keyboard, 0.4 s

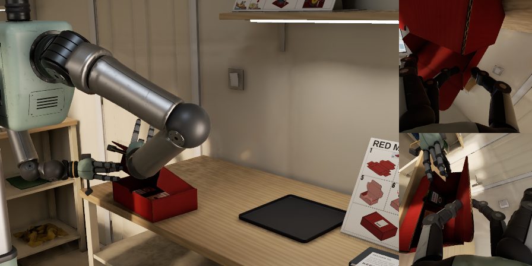R -215 471 1662, -15 19 97, 29 -93 23, 13, tips 0 -15 145, 23 102 129, 0 16 147, -23 100 132. L -299 564 1831, 100 -1 6, -6 10 99, 21, tips 0 20 144, 23 -90 139, 0 -19 146, -23 -93 137. Base. Camera 685, -1 24 97, 100 3 0

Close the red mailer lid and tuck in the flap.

R> x7 thumb 0 5 0 L> a34 r17 w6 z8 thumb 0 -3 0 index 0 -7 -5 ring 0 -3 -4
